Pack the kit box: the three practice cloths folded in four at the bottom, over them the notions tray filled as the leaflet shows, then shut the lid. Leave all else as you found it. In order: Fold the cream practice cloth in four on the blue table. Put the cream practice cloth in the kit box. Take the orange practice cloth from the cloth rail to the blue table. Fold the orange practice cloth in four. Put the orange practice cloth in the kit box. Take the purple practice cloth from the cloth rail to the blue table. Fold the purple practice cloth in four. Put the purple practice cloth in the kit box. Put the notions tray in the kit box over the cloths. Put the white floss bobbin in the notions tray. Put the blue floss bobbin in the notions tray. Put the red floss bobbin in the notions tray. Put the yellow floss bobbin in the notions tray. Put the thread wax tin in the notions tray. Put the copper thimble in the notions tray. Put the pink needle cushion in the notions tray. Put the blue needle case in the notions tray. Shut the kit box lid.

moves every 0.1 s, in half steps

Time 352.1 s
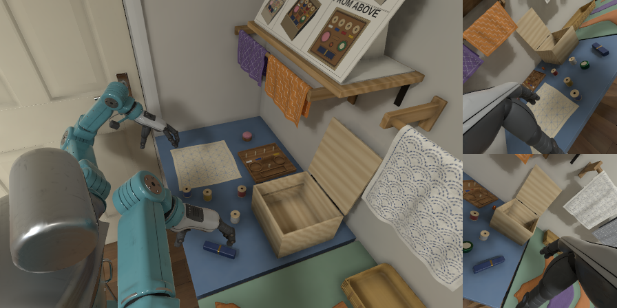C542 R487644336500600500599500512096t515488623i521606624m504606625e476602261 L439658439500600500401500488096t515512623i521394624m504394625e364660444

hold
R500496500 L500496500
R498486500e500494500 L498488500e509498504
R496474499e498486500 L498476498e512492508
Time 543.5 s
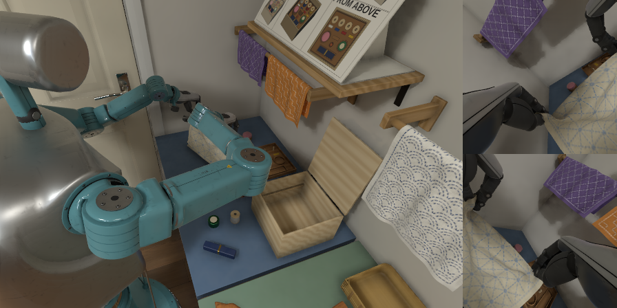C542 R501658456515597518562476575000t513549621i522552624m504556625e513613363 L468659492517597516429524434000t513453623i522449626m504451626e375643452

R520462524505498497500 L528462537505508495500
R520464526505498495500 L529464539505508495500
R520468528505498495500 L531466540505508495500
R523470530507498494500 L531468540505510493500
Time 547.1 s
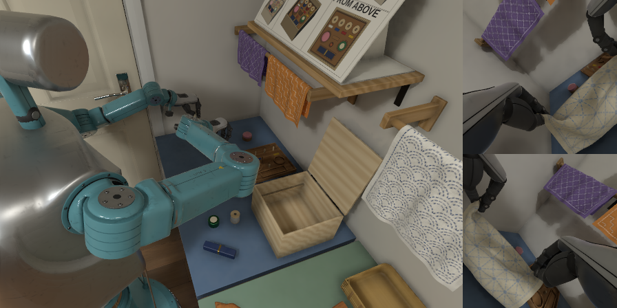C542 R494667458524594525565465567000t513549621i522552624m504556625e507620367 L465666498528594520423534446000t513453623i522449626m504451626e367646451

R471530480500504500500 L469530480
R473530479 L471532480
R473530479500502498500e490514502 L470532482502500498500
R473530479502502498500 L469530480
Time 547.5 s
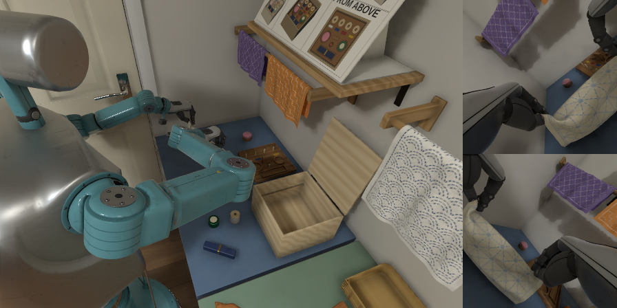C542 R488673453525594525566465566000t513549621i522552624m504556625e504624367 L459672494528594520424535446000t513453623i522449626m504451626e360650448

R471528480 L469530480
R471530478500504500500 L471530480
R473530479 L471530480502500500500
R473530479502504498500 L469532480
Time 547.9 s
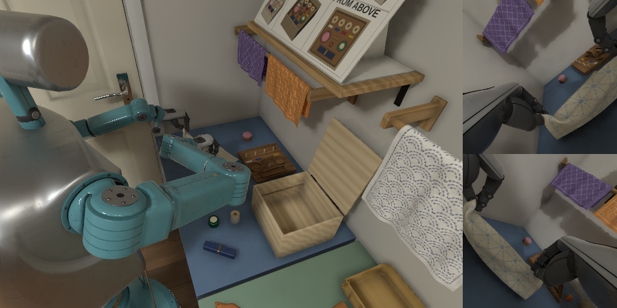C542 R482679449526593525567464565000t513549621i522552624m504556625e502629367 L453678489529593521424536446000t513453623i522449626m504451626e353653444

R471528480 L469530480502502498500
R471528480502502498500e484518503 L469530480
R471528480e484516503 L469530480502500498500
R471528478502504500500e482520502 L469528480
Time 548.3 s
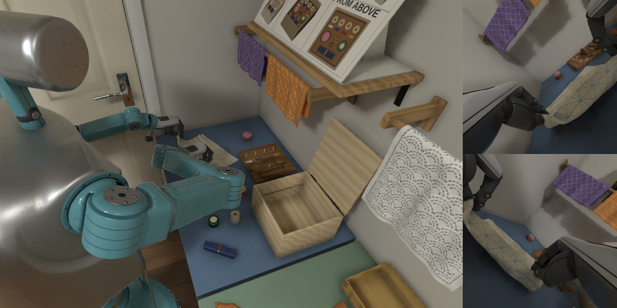C542 R476685445528592526568462563000t513549621i522552624m504556625e498633368 L447685485530593522424537446000t513453623i522449626m504451626e345655439

R470528476502504498500 L469528478502500498500
R471526478 L467528478
R469526478502502498500 L467528478502500500500
R469526478502504498500 L469526478502500498500
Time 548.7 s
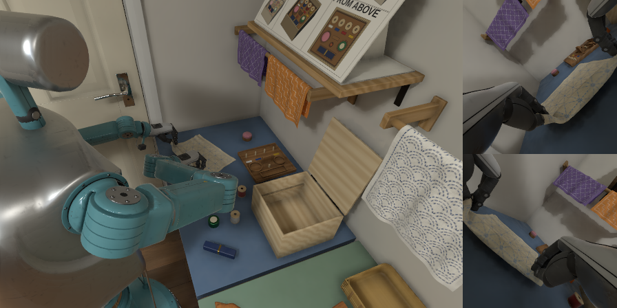C542 R470690440529592527569460561000t513549621i522552624m504556625e494638368 L441690481532592522425539447000t513453623i522449626m504451626e338657434

R471526478 L469526478502500498500
R478520482 L474520483
R485514487502502500500 L481514490502502500500
R492508493 L491510496
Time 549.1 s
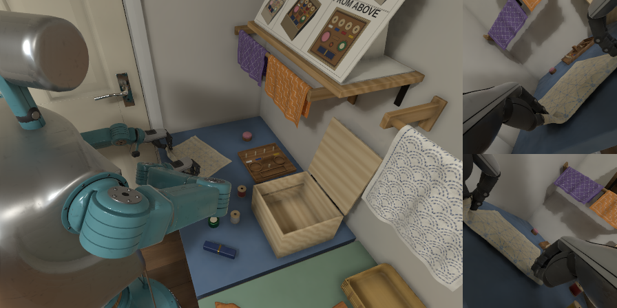C542 R465695437531591527569459560000t513549621i522552624m504556625e490642367 L436694477533592523425540447000t513453623i522449626m504451626e333658429

L496504499
hold
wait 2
Rt506523487i497482491m500489495 Lt506471483i496524487m501512492
Rt504510495i498491496m500494497 Lt504486493i498512494m501504496
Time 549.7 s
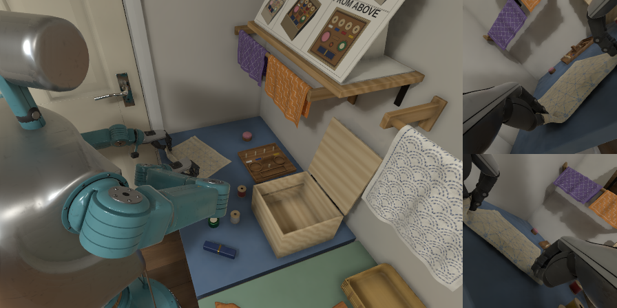C542 R464695436531591527569459559000t513548621i522552624m504556625e489642367 L435695477533592523425540447000t513453623i522449626m504450626e333658429

Rt502494502i499501500m500499500 Lt502504500i499499499m500496499
Rt502488503i499505501m501502500 Lt501511502i499493500m499493500
Rt503487504i499505501 Lt502513502i498494499m499494499
Rt502490503 Lt502511502i498496499m500496499
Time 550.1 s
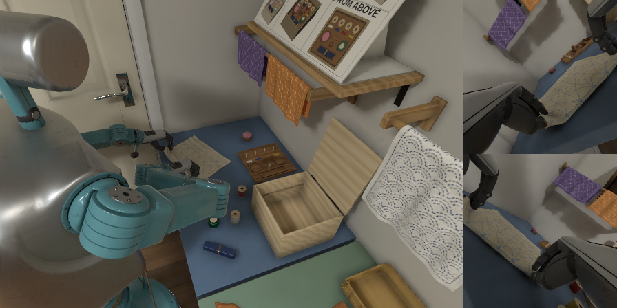C542 R465695436531591527569459559004t515538624i521557625m504557625e490642367 L435695477533592523425540448003t515462624i521444625m504443626e333657429

Rt500497501i500501500 Lt500503501i499498500m500499500
Rt500501500 Lt500499500i500500501
Rt500499499i500502500m500503500 Lt500501499i501498500m500498500
Lt500502500
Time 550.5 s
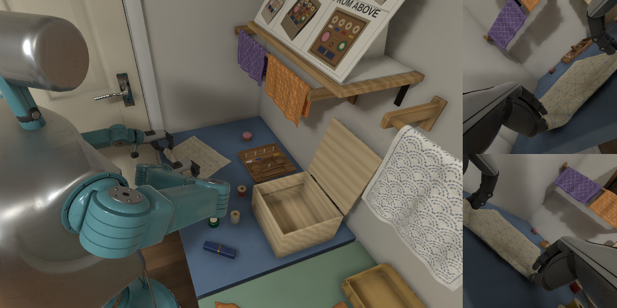C542 R464695436531591527569459559009t516535624i521559625m504559625e490642367 L435695477533592523425540448009t515465624i521441625m504441625e333657429

Ri500502500 Lt500502500i500498500
hold
Rt500497500i500504500m500503500 Lt500503500i500497500m500497500
Li500497500
hold
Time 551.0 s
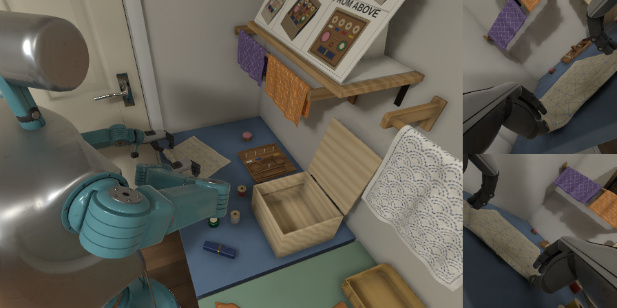C542 R464695436531591527569459559016t515531624i521563625m504563625e490642367 L435695477533592523425540448016t515469624i521438625m504438625e333657429

Lm500499500
Rt500496500i500503500m500503500 Lt500503500i500497500m500496500
Li500497500
Lt500503500
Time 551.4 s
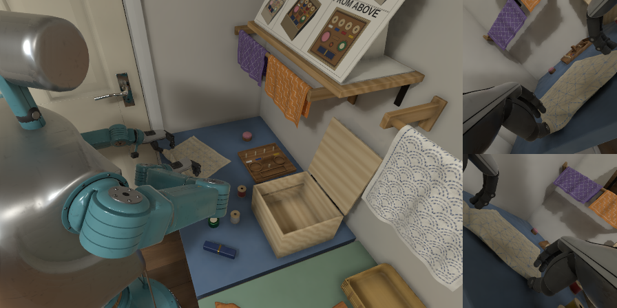C542 R464695436531591527569459559023t515527624i521566625m504566625e490642367 L435695477533592523425540448023t515472624i521434625m504434625e333657429

hold
Rt500497500i500503500m500504500 Lt500504500i500497500m500497500
Li500497500
hold
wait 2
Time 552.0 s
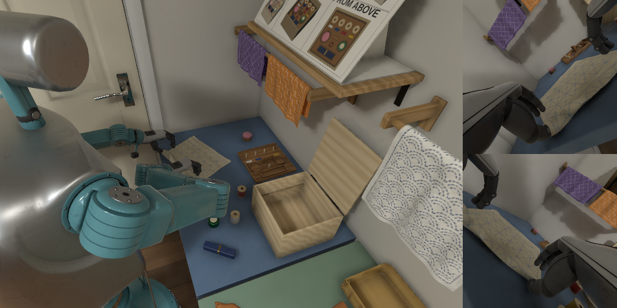C542 R464695436531591527569459559030t515525624i521569625m504570625e490642367 L435695477533592523425540448030t515476624i521431625m504431625e333657429

hold
R498490498496498501500t500498500i500502500m500501500 L500490500498498502500t500501500i500498500m500499500
R498478498493496506500t500497500i500503500m500503500e513482505 L498478498495496505500t500502500i500497500m500498500
R500466502490494510500t500497500i500503500e524474505 L500464500492494510500t500503500i500497500m500497500
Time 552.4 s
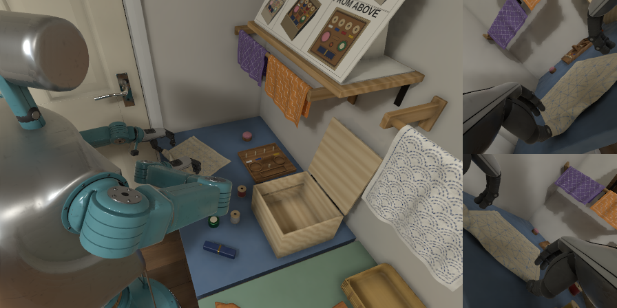C542 R464692436528593525569463562034t515523624i521571625m504572625e491641368 L435692477530593522425537445033t515477624i521429625m504429625e333657430

R505460505486494513500t500497500i500503500m500502500e529470502 L502460502488492513500
R515460511483492516500m500502500 L509460506487490515500t501503500i500498500m500498500
R524464517483492516500t500498500 L515466511485490517500i500498500m500498500
R533470522487494515500i500501500 L521474514485490517500t500502500
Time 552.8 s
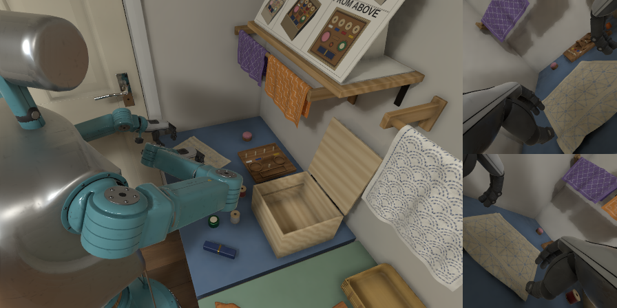C542 R467684439516597515569478569038t515520624i521574625m504574625e497635367 L437684478518597514426523437038t515480624i521426625m504426625e339655436

R536476523488494513500 L521480514489492515500t500501500
R528486518492496510500 L517486511492494510500
R521490514495498505500 L512492508495496507500
R512496508497498503500 L507496505
